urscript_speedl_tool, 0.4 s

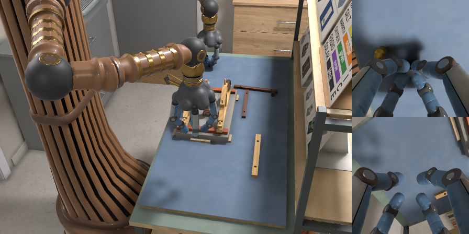R 17 831 1019, 0 100 0, 100 0 4, 37, tips 0 -28 179, 28 0 179, 0 29 179, -29 0 179. L 117 1013 1763, 0 100 0, 85 0 53, 12, tips 0 16 178, 15 0 179, 0 -16 179, -15 0 179. Base. Camera 1052, -3 61 79, 100 5 0

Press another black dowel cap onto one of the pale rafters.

speedl(in_tool([0.001, 0.000, 0.000, 0.00, 0.00, 0.00]), a=5) # right
rq_move(207) # right
set_thumb([0.000, 0.000, 0.000]) # right
set_index([0.000, 0.000, 0.000]) # right
set_middle([0.000, 0.000, 0.000]) # right
set_ring([0.000, 0.000, 0.000]) # right
speedl(in_tool([-0.028, -0.018, -0.155, 0.00, 0.00, 0.00]), a=5) # left
rq_move(255) # left
set_thumb([0.000, 0.000, 0.000]) # left
set_index([0.000, 0.000, 0.000]) # left
set_middle([0.000, 0.000, 0.000]) # left
set_ring([0.000, 0.000, 0.000]) # left
set_base([0.000, 0.000, 0.000])
